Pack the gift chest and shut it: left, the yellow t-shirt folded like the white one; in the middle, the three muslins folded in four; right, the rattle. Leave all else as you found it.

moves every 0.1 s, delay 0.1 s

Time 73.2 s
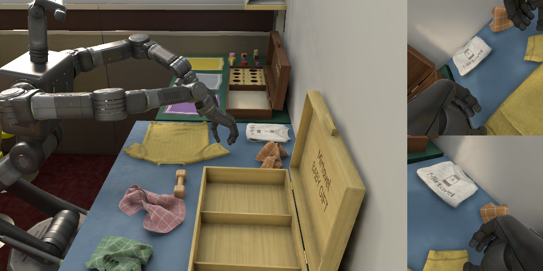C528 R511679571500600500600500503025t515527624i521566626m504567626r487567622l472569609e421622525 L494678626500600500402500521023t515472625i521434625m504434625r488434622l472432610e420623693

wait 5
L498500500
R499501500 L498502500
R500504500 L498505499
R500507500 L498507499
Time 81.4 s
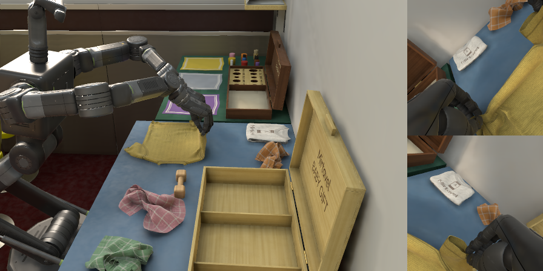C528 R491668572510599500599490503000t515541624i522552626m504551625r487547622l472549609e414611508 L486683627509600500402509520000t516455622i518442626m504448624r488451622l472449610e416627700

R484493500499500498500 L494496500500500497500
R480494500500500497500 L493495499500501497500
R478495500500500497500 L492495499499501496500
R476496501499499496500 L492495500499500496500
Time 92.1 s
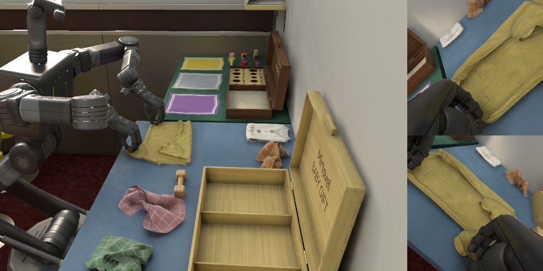C528 R423689577501600500600499503005t515535624i521554624m504554625r487553622l472554609e412618502 L441689630501600500402501521001t515462625i521446625m504447625r487449622l472446609e404631713

R501502499t500505500i500498501m500496501r500494500l500495500 Lt500492499i500505500m500505500l500505500
Rt500505500i500496500m500495500 Lt500496499i500505499m500505500
Rt500506500i500496500m500495500r500497499 Lt500495498i500503499m500501499
Ri500496500 Lt501482494i499507497m500504498
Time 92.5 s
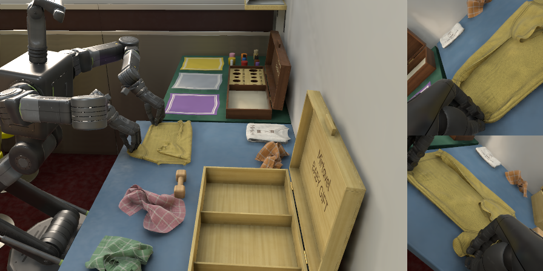C528 R424689577501600500600499503000t515536625i521551625m504550625r487548622l472549609e412618502 L441689629501600500402501521000t515463626i521450626m504450626r487453622l472451609e404631713

Rt500509497i500498499m500498499 Lt503469488i499512495m501506497
Rt501523492i499491496m500495497 Lt505460482i498517492m501509496
Rt503534485i498485493m501491495
Rt504539482i498482492m501490495 Lt505462482m501509495
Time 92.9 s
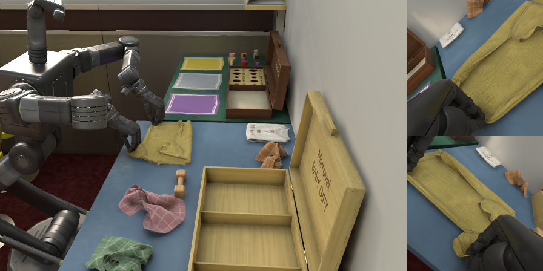C528 R424689577501600500600499503000t515536626i521549625m504548625r487547621l472549609e412618502 L441689629500600500402501521000t515460625i522450626m504451625r487453622l472451609e404631713

Li497519491m501510495
Ri495485493
Rt505538482i497483492m502490495
hold
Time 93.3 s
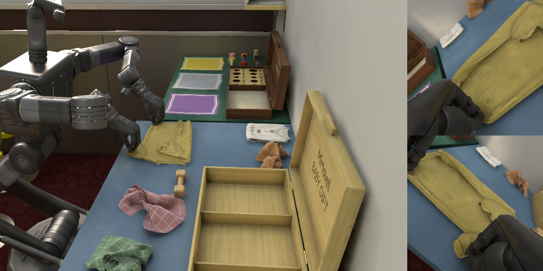C528 R423689578501600500600499504000t513538625i520549625m502548625r487547621l472549609e412618502 L441689629501600500402501521000t513459625i521449626m503450625r487453622l472451609e404631713

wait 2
R500500499 L500501501
R500496499 L500500501
R500491499 L500499501
R501485499 L500497501t506464482
R501482499 L500495501
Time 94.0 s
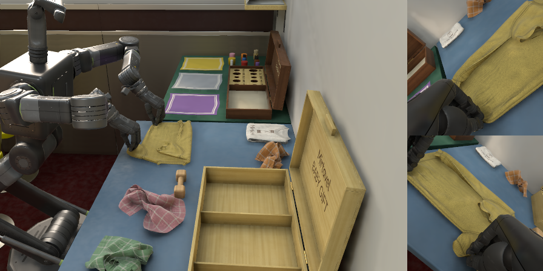C528 R424687577500600500600500503000t513539625i520550625m502548625r487547621l472549609e411616501 L441689630500600500402500521000t513459625i520449626m503449626r487453622l472451609e404631713

R502479500 L500493500
R503480500500500501500 L500493500
R504480499 L501493500501500501500
R506482499501500501500 L502493500
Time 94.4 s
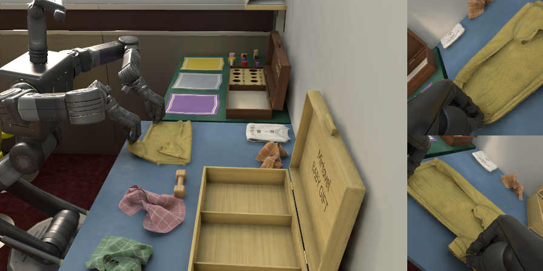C528 R425679577500600500600500503000t513539625i520550625m502548625r487547621l472549609e409611500 L441686630500600500402500521000t513459625i520449626m503449626r487453622l472451609e404629713

R508483499501500501500 L502493499500500501500
R511484498500500502500 L503494499500500502500
R513484498500500502500 L503494499500500503500
R515485499500500503500 L504494499500500503500
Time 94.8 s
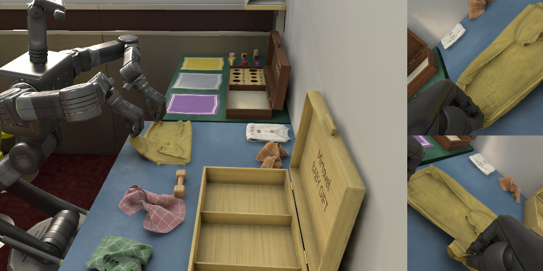C528 R429672577497600500600503503000t513539625i520550625m502548625r487547621l472549609e407608498 L443684630497600501402497521000t513459625i520449626m503449626r487453622l472451609e405628712

R517486499500500503500 L505494499500500502500
R516488498501500503500 L504495499500500502500
R514491498501500502500 L503496499501500503500
R511493499 L503496499
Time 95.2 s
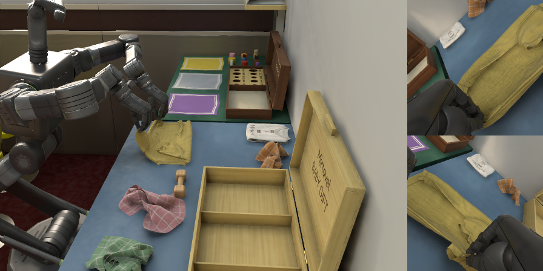C528 R436667577493600501600507503000t513539625i520550625m502548625r487547621l472549609e406607497 L445682630493600500402494520000t513459625i520449626m503449626r487453622l472451609e405627712

R507495499500500501500 L502497499500500501500
R503497499
L499499500
hold
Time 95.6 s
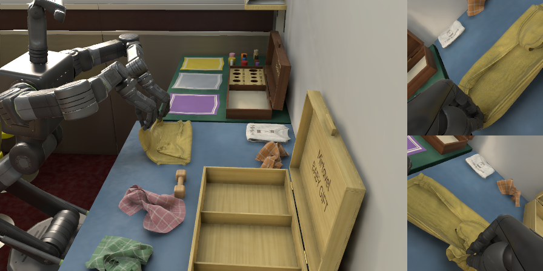C528 R439665577491600501600509503000t513539625i520550625m502548625r487547621l472549609e406606497 L446682630492600501402492521000t513459625i520449626m503449626r487453622l472451609e406627711

hold
hold
hold
R499500500
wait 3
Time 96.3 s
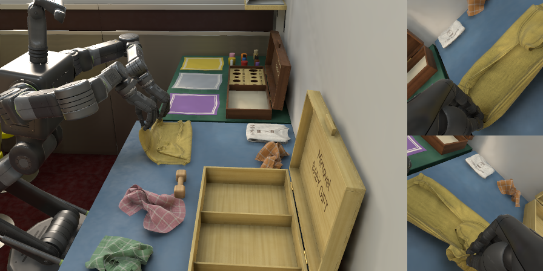C528 R439665577491600501600509503000t513539625i520550625m502548625r487547621l472549609e406607497 L446682630492600501402492521000t513459625i520449626m503449626r487453622l472451609e406627711

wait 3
R502499499 L500498500
R505498499500500501500 L502498499500500501500
R510498498 L504497499500500502500
R515497498500500502500 L505497499501500502500
R519497498500500502500 L506497499501500502500
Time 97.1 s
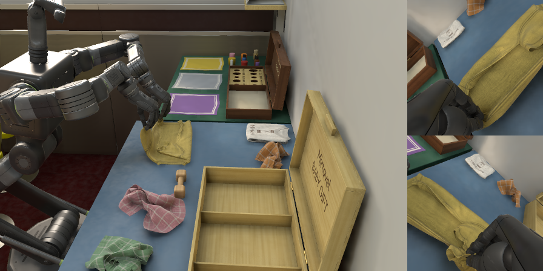C528 R442665576490600501599510503000t513539625i520550625m502548625r487547621l472549609e407607497 L447681630490599501403490521000t513459625i520449626m503449626r487453622l472451609e406626711

R522497498500500503500e503499505 L507497499500500503500
R522498498500500503500 L508497499500500503500
R521499498501500503500 L508497499500500503500
R521500498501500503500 L507498499501500503500
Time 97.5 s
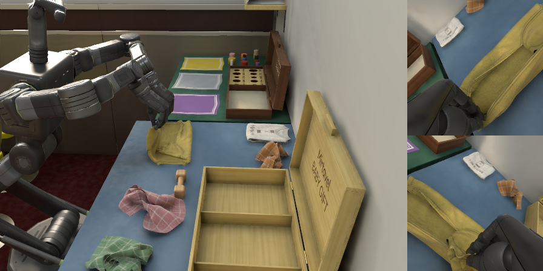C528 R451664576485599501599515503000t513539625i520550625m502548625r487547621l472549609e408608499 L450680630486599501403486521000t513459625i520449626m503449626r487453622l472451609e408626709

R521502498 L507500499501500503500
R521507498500500502500 L507501499500500503500
R520511498500500503500 L507501499500500503500e504497495
R519514499501500504500 L507502500500500503500
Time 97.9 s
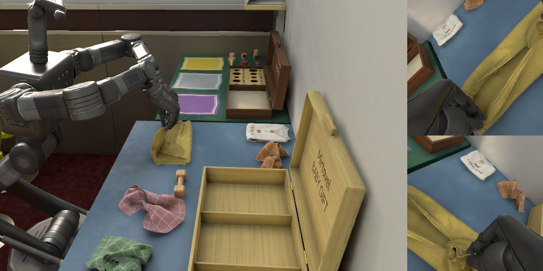C528 R461667575481598501598519503000t513539625i520550625m502548625r487547621l472549609e411611502 L453681629481598502404481521000t513459625i520449626m503449626r487453622l472451609e410625707

R518515498501500503500 L506502499501500503500
R516516498500500503500 L505504499501500504500
R514516498500500503500 L505503499500500503500
R512517499500501503500 L505504500500499503500
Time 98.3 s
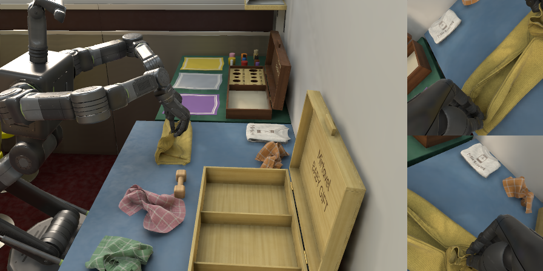C528 R468673575476597502597524504000t513539625i520550625m502548625r487547621l472549609e414615506 L456682629476597503405476520000t513459625i520449626m503449626r487453622l472451609e411625705

R511518499501501502500 L504504500500500503500
R509517499501500502500 L503504500501500503500
R507515498500500502500 L503504499
R504511499 L502503499500500501500
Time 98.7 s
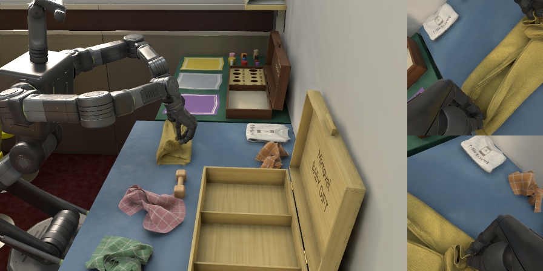C528 R472680575472596503596528503000t513539625i520550625m502549625r487547621l472549609e415619508 L458684630472596503406472520000t513459625i520449626m503449626r487453622l472451609e413626704

R502507499500500500500 L500502499500500501500
R501503500 L499500500
hold
R499499499
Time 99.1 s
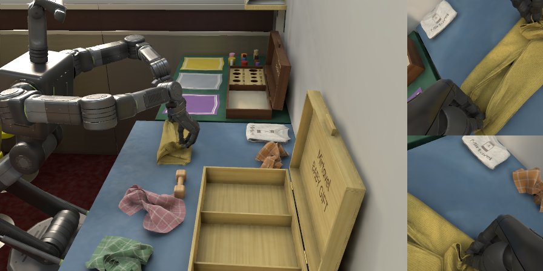C528 R474684575471596502596529503000t513539625i520550625m502549625r487547621l472549609e416621510 L458685629470595503407470520000t513459625i520449626m503449626r487453622l472451609e413626703

hold
hold
R498497500
R496496500
R495495500500500501500 L498498499
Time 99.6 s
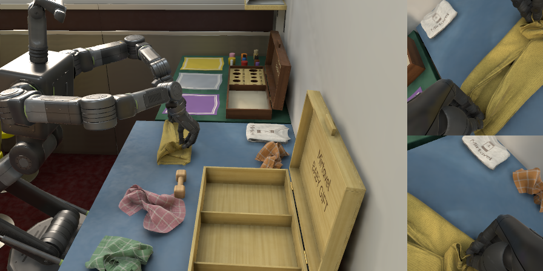C528 R474684575471596502596529503000t513539625i520550625m502549626r487547621l472549609e416621509 L458685629470595503407470520000t513459625i520449626m503449626r487453622l472451609e413627703

R493494499 L497497499
R492494500 L497497499
R492496500 L497498500
R492498500
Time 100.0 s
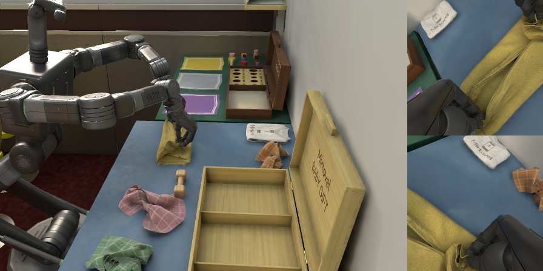C528 R471682575470595502595530503000t513539625i520550625m502549626r487547621l472549609e415620508 L458685629470596503407471520000t513459625i520449626m503449626r487453622l472451609e413626704

R493500500 L498499500
R494502500 L498500499
R495504500 L498501499
R496504500
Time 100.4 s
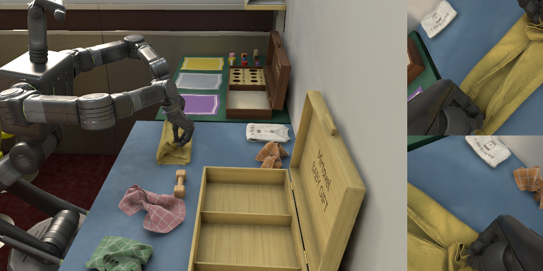C528 R468683575470595502595530503000t513539625i520550625m502549626r487547621l472549609e415620507 L457685629470596503407471520000t513459625i520449626m503449626r487453622l472451609e413627704

R497503500
hold
R499500499
hold
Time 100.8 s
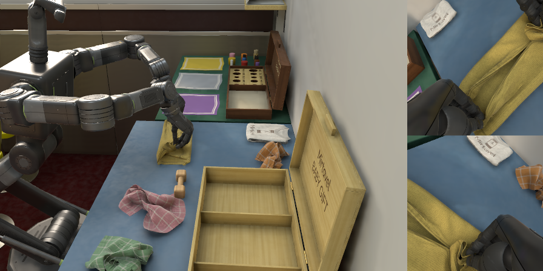C528 R468684575470595502595530503000t513539625i520550625m502549626r487547621l472549609e415621507 L457686629470595503407471520000t513459625i520449626m503449626r487453622l472451609e413627704

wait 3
R501499499
R503499499 L499499500499500500500
R504499499501500500500 L500499500
R505498499 L501499500
